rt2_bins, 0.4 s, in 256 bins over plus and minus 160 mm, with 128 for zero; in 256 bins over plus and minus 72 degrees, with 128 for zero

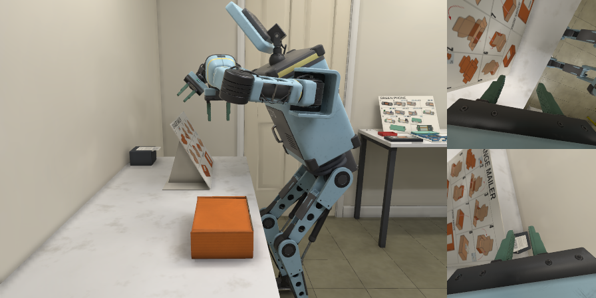R 523 -175 1102, 69 39 -61, 69 -11 71, 30. L 383 96 1033, 0 0 -100, -100 0 0, 66. Base. Camera 551 1447 1223, -13 -96 -23, -99 14 -1

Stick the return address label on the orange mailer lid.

0 128 128 128 128 128 128 186 128 128 128 128 128 128 103 136 94 129
